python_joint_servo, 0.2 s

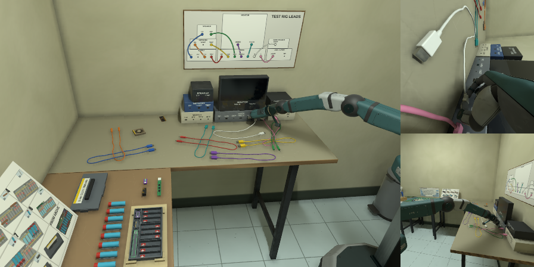R joints 54 78 40 6 -58, 545 -700 843, -12 -70 -71, 98 -20 3, 5, tips 19 32 107, 19 59 108, 7 45 63. Torso joints 606. Base. Camera 1046 766 1633, -10 -85 -51, -99 10 2
arm.servo_j([0.941, 1.354, 0.690, 0.103, -1.006])
arm.gripper.move(0.005)
arm.move_thumb(0.019, 0.032, 0.107)
arm.move_index(0.019, 0.059, 0.108)
arm.move_middle(0.007, 0.045, 0.063)
torso.move(0.606)
base.move(0.000, 0.000, 0.000)

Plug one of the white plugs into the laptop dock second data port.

arm.servo_j([0.944, 1.367, 0.664, 0.115, -1.007])
arm.gripper.move(0.000)
arm.move_thumb(0.020, 0.041, 0.103)
arm.move_index(0.020, 0.051, 0.104)
